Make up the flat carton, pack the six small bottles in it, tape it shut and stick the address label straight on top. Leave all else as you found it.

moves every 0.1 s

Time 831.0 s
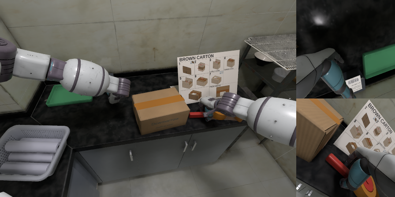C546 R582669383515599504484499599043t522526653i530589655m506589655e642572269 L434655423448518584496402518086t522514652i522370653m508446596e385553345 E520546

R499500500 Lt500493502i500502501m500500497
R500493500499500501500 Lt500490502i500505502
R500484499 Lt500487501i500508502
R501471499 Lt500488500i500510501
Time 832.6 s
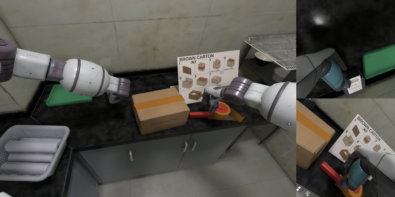C546 R582649383514599503483499599043t522526653i530589655m506589655e646561267 L434655423448518584496402518021t521470653i522413655m508446593e385553345 E520546

R500500499 Lt501500500i500502500m500499500
Lt500498500i500502500m500500501
Lt501493499i501507499m500500499
Lt500501500i500499500m500500501
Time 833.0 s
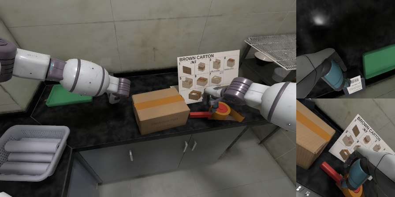C546 R582649383514599503483499599043t522526653i530589655m506589655e646561267 L434655423448518584496402518016t522468653i523417654m508446593e385553345 E520546

L498501502500501500500t500499500i500501500
L496501506t499504501i499495501
L493500511
L491500515
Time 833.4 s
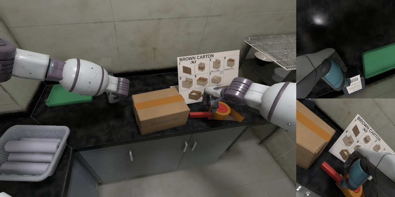C546 R582649383514599503483499599043t522526653i530589655m506589655e646561267 L432655425449518584496402518015t522467653i523417654m508446593e385553345 E520546

L489500517
L488501517500501500500
L489500516
L491500513
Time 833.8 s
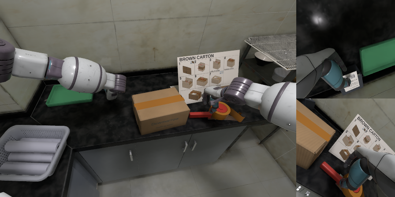C546 R582649383514599503483499599043t522526653i530589655m506589655e646561267 L428656432450518584496402518016t521467653i523417654m508445593e384553344 E520546

L494500509
hold
hold
hold
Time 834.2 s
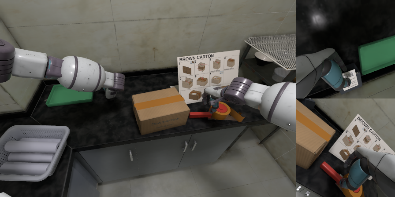C546 R582649383514599503483499599043t522526653i530589655m506589655e646561267 L427656434450518585496402518016t521467653i523417654m508445593e384553344 E520546

hold
Lt500498500
Lt500495500i500503500
hold
Lt500496500i501503500
Lt500497500i501504500
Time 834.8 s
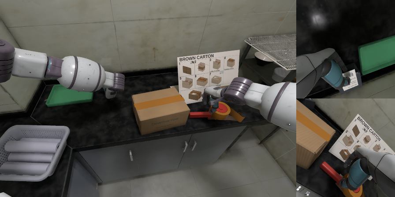C546 R582649383514599503483499599043t522526653i530589655m506589655e646561267 L426656434450518585496402518010t522463653i523419654m508446593e384553344 E520546

Lt499497500
Lt500497500i500503500
Lt500497500i500503500
Lt500497500i500503500
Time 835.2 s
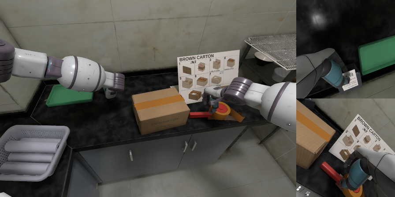C546 R582649383514599503483499599043t522526653i530589655m506589655e646561267 L426656434450518585496402518004t521459653i524423655m508446593e384553344 E520546

Lt500497500i500503500
Lt500496500i500504500
hold
Lt500496500i501504500
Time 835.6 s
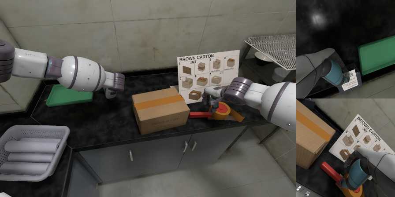C546 R582649383514599503483499599043t522526653i530589655m506589655e646561267 L426656434450518585496402518000t522455653i524428655m508446593e384553344 E520546

Lt500496500i501504500
hold
Lt500496500i500504500
Li500504500
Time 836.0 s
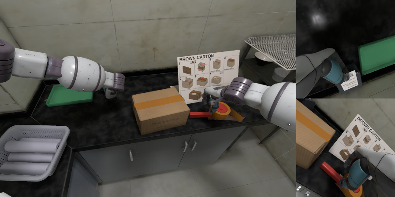C546 R582649383514599503483499599043t522526653i530589655m506589655e646561267 L426656434450518585496402518000t522451653i525431655m508446593e384553344 E520546

Lt500501500
Lt500497498i501503498m500500499
Lt500492497i501507497m500501496
Lt501488496i502509496
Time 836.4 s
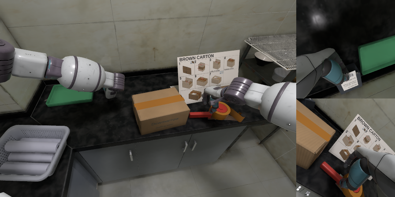C546 R582649383514599503483499599043t522526653i530589655m506589655e646561267 L426656434450518585496402518000t522451653i525433655m508445593e384553344 E520546

Lm500500496
Lm500500496
Lm500500496
Lm500500496
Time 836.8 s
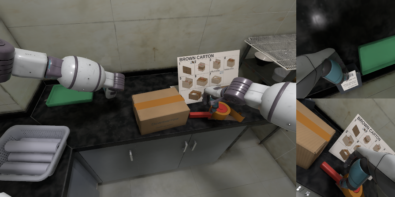C546 R582649383514599503483499599043t522526653i530589655m506589655e646561267 L426656435450518585496402518000t522450652i525433654m508446587e384553344 E520546

Lm500500496
Lm500500496
L500500499
Lm500500497
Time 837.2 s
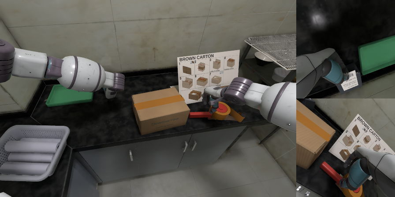C546 R582649383514599503483499599043t522526653i530589655m506589655e646561267 L426656435450518585496402518000t522450652i525433654m509446582e384553344 E520546

hold
R497498501500502500500t500503500i500496500m500496500 L501498498m500499498
R492493504499504501500t500505500i500494500m500495500 L502495497
R483486508498508502500i500494500m500495500 L503488494
R475478514496512503500t499504500i500494500m500495500 L505479491e494488497
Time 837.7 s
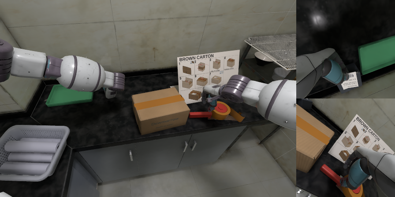C546 R579647384512599501488500599034t522530653i530584655m506585655e644561269 L427654433450518585497402518000t522449652i526434654m509445579e383552344 E520546

R469473517495516504500t499504500i500494500m500495500 L509472487500502500500e491484495
R466470519495517504500t500504500i500494500m500495500 L514468483500504500500e489483494
R465470519495518504500t500504500i500494500m500495500 L519472480499508501500
R465471518495518504500t500504500i500494500m500495500e472490535 L524477479498514502500
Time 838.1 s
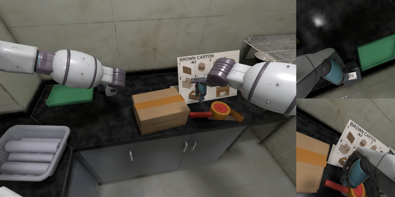C546 R566636391506600492511507599023t521534653i530577655m506579655e635558282 L433642427455518587498402519000t522449652i526434654m509445579e379546341 E520546

R465469519495518504500t500504500i500494500m500495500e470487534 L528482480497518502500
R466469519495517504500t500505500i500494500m500495500e469487533 L528485481497519502500
R465471518495517504500t500505500i500493500m500495500e467489532 L528487481497520502500
R467473518495517504500t500505500i500493500m500494500e467489530 L528488482497520502500
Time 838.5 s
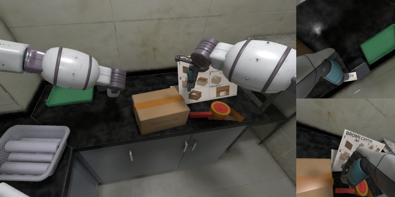C546 R552624398497599485534515593011t522540653i530570655m506572655e623554295 L445636419478521595506403523000t522449652i526434654m509445579e374542338 E520546

R471474516497515503500t500505500m500494500e470489525 L528486482497520502500
R479481511497511502500t500505500i500497499m500494500e477492518 L528486482497520502500
R488489506498506501500t500505500 L529486482497520502500
Rt500505500 L529486482497520502500e489502491
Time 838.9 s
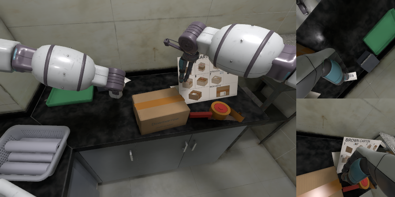C546 R543616402490598482548521585000t522546653i530564654m506565655e613550303 L457631412504525597515404524000t522449652i526434654m509445579e371539336 E520546

R500499501t500505500 L529486483497520502500
Rt500503499i500498499m500498499 L528487482497520502500
Rt501513495i500491496m500495497 L528485484498520501500
Rt503524490i499483493m500492496 L528486483497521501500
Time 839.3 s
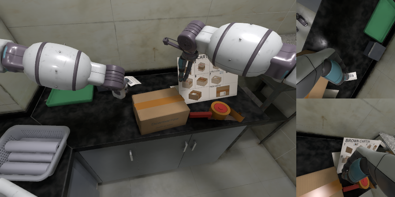C546 R543616403490598482548521585000t522550653i530564654m506563654e613550303 L470625405529530591524406523000t522449652i526434654m509445579e368538333 E520546

Rt502518493i499487495m500495497 L529487484497521502500
Rt501510497i499492498m500499500 L529486484497520502500
Rt501501499i501498499m500502501 L530487484497520502500
Rt500499500i501499500m500503502 L530486484497520501500t503491497i501508497m500499499e502486501
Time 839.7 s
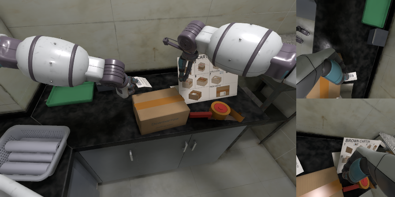C546 R543616403490598482548521585000t521551652i529564655m506561653e613550303 L483620398552534578533407519000t522449652i526434654m509445579e367535332 E520546

Rm500502501 L529487485497521501500
L528486486497520502500
L524488487497517502500
Ri500499499 L519491490498513501500
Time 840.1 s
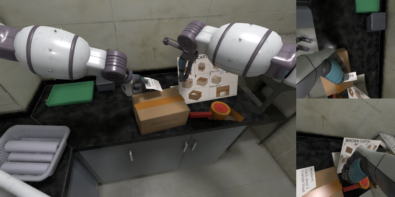C546 R543616403490598482548521585000t521549653i530564655m506563654e613550303 L493616392568538563539409514000t522449652i525434654m509444579e370530334 E520546

Rt501502499 L512495495499508500500
L505498498499504500500
hold
Ri500498500
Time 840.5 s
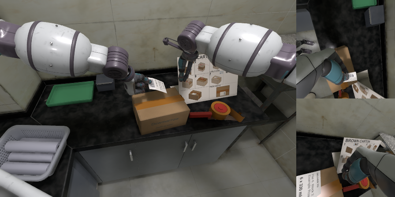C546 R543616403490598482548521585000t521549652i530564654m506563654e613550303 L498614390574540555540409512000t522449652i525434654m509444579e370528334 E520546

hold
Rt501502500i499497499
hold
Rt501503500 L501504501499500501500
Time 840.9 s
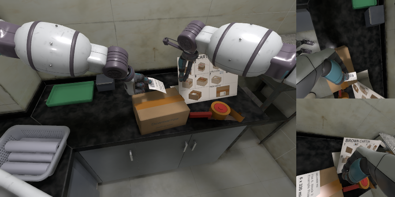C546 R543616403490598482548521585000t521549653i530564654m506563654e613550303 L498614390574540555540409512000t522449652i525434654m509444579e370528334 E520546

L503510502497499504500
L505518503493498506500
L508525503490497508500
L506528503491497508500e528496519
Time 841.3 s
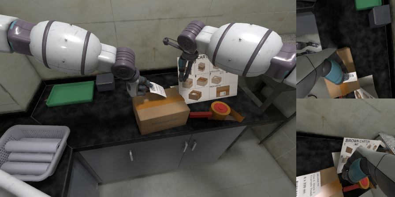C546 R543616403491598482548521585000t521549653i530564654m506563654e613550303 L500622391568551552547415522000t522449652i525434654m509444579e377528339 E520546

L503526502494499506500e522499514
Rt501502499i500498499 L498522501497499503500
L495519499
L494517497
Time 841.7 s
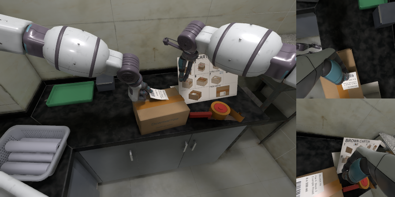C546 R543616403490598482548521585000t521549653i530564654m506563654e613550303 L499630391566556551550417526000t522449652i525434654m509444579e383529343 E520546

L496512499
Ri500498500 L498507500
hold
hold
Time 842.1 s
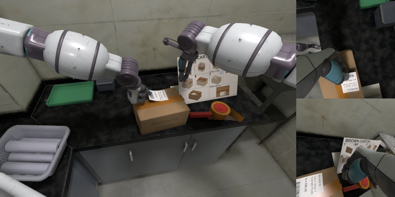C546 R543616403490598482548521585000t521549652i530564655m506563654e613550303 L498634391566556551550417526000t522449652i525434654m509444579e382531343 E520546

Ri500498499 L500500499
hold
R498502499
R488509497
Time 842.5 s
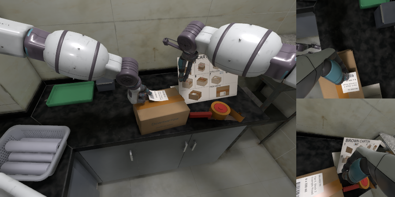C546 R542616403490598482548521585000t521549652i530564655m506563654e613550303 L498634390566556551550417526000t522449652i525434654m509444579e382531343 E520546

R474517494i500498499
R461525490
R455529489e479515512
R456532489e478516512
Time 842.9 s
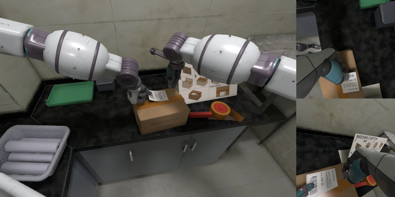C546 R529625399490598482548521585000t521549652i530564654m506563654e606555307 L498634390566556551550417526000t522449652i525434654m509444579e382531343 E520546

R462531491e479517510
R476530493e485517505
R489526497e491514501
R498520499e497510499
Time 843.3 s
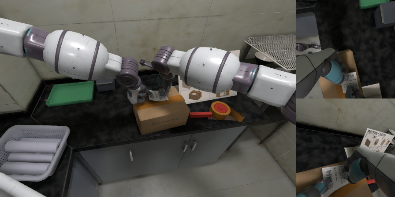C546 R519637397491598482548520585000t521549652i530564654m506563654e600562310 L498634390566556551550417526000t522449652i525434654m509444579e382531343 E520546

R499514499e499507499
R500510499500500501500
hold
hold
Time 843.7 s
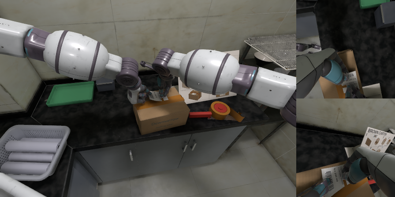C546 R519638397489598483548520585000t520548653i530562653m506563654e600563310 L498634390566556551550417526000t522449652i525434654m509444579e382531344 E520546

hold
Rt501503499i500501501
Rt501502499i500502501 Lt501495499i500504499
Lt500501500i500501500
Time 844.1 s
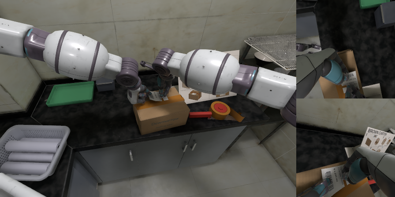C546 R519638397489598483548520585000t520547653i530561653m506563654e600563310 L498634390566556551550417526000t522449653i525433654m509444579e382531344 E520546

Li500499500
hold
Lt500501500i500499500
L500500502i500498500
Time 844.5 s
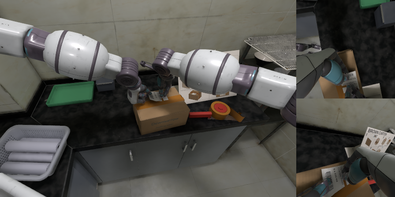C546 R519638397489598483548520585000t520547652i530561653m506563654e600563310 L498634390566556551550417526000t522451653i525432654m509444579e382531344 E520546

Lt500506500i499494500m500500501
Ri501503501 Lt500507500i499491500m500500502
Rt500502499 Lt500507500i498491500m500502509
Li499492500m500501506
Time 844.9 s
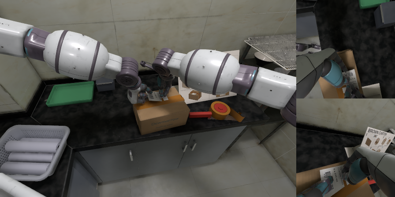C546 R519638397489598483548520585000t520547652i530561653m506562653e600563310 L498634391566556551550417525004t522458653i524423654m509446584e382531343 E520546

Li499495500m500501508
Li499497501m500500506
Lt500501501i499499501m500500506
Li499501501m500500503
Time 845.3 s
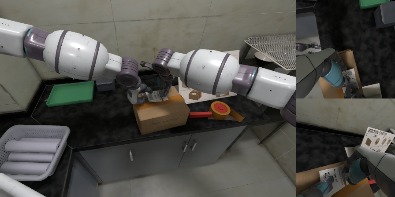C546 R519638397490598483548520585000t520547652i530561653m506562653e600563310 L498634391566556551550417525007t522459653i523419655m509446591e382531344 E520546

Li500502500m500500502
Li500503500
Li500503500
L500501502
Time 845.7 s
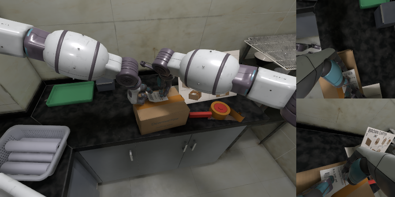C546 R519638397490598483548520585000t520547652i530561653m506562653e600563310 L498634390566556551550417526006t522460654i523421655m509446593e382531343 E520546

L500501503i500503499
hold
R499508499
hold
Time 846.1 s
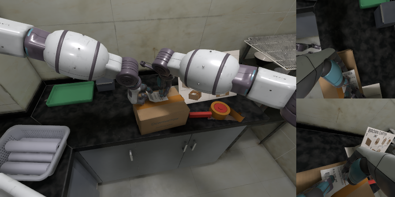C546 R518638397490598483548520585000t520547652i530561653m506562653e600563310 L498634391566556551550417526005t522460654i524424655m509446593e382531344 E520546

hold
L494500501
L490500499
L485499498
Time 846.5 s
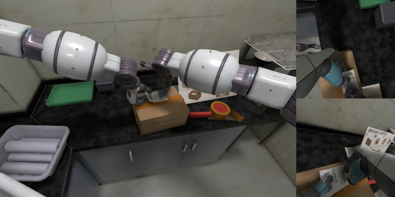C546 R518638397489598483548520585000t520547652i530560653m506562653e599563310 L497634390566555551550417525007t522460654i523421656m509446593e381531343 E520546

Ri500504502 L480498496i500504499
R497507497 L475495494
R496507497t501502499i501506502 L471492493500500500500i501506498
R493507497 L467482491501500497500i500503499e459508468
